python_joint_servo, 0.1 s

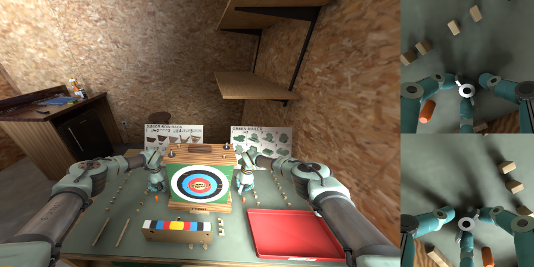R joints 77 20 -112 48 -101 73 -22, 618 -219 27, -1 0 -100, -87 -50 0, 33, tips 0 -27 147, 21 12 147, -21 11 146. L joints 76 26 -107 53 -108 75 7, 608 261 28, 0 0 -100, 100 0 0, 34, tips 0 26 147, 21 -12 147, -21 -13 146. Torso joints 496. Base. Camera 118 4 714, 85 3 -53, 4 -100 0
right.servo_j([1.348, 0.342, -1.963, 0.840, -1.762, 1.276, -0.377])
right.gripper.move(0.033)
right.move_thumb(0.000, -0.027, 0.147)
right.move_index(0.021, 0.012, 0.147)
right.move_middle(-0.021, 0.011, 0.146)
left.servo_j([1.319, 0.459, -1.860, 0.930, -1.886, 1.309, 0.122])
left.gripper.move(0.034)
left.move_thumb(0.000, 0.026, 0.147)
left.move_index(0.021, -0.012, 0.147)
left.move_middle(-0.021, -0.013, 0.146)
torso.move(0.496)
base.move(0.000, 0.000, 0.000)

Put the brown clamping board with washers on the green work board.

right.servo_j([1.357, 0.347, -1.965, 0.851, -1.763, 1.281, -0.373])
right.gripper.move(0.053)
right.move_thumb(0.000, -0.037, 0.146)
right.move_index(0.031, 0.018, 0.146)
right.move_middle(-0.027, 0.015, 0.146)
left.servo_j([1.327, 0.465, -1.862, 0.944, -1.887, 1.314, 0.129])
left.gripper.move(0.045)
left.move_thumb(0.000, 0.031, 0.147)
left.move_index(0.026, -0.015, 0.147)
left.move_middle(-0.026, -0.016, 0.146)
